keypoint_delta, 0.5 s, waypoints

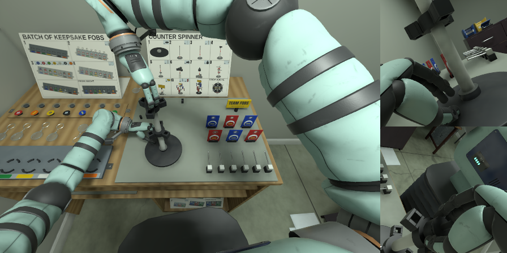R -101 268 296, 0 100 1, 47 1 -88, 22, tips 13 22 104, 20 56 105, 5 57 105. L -130 513 323, 58 77 -27, -81 54 -21, 13, tips 13 -27 104, 20 -53 106, 6 -53 105. Base. Head -10 48. Camera 552, 1 79 61, 100 -1 0

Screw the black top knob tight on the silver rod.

R499501500533500486468499517t499518494i499491498m500491497 L499506500477515495520488506t489526500i500501500m500500500 B500500500
